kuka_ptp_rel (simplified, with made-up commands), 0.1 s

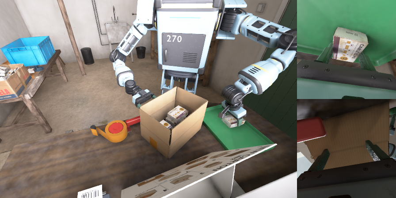R joints 34 41 -57 95 135 -16 85, 461 -81 91, 48 85 -21, -87 49 1, 100. L joints 92 46 -123 98 78 -77 4, 358 355 26, -25 34 -91, -81 -59 0, 65. Torso joints 503. Base. Camera 1029 84 586, -76 -26 -59, -31 95 -2

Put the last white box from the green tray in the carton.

R: PTP_REL {A1 0.00, A2 0.02, A3 -0.01, A4 0.05, A5 -0.01, A6 0.03, A7 0.01}
L: PTP_REL {A1 0.28, A2 0.22, A3 0.06, A4 0.34, A5 0.06, A6 -0.25, A7 0.00}
L: GRIP(54.6)
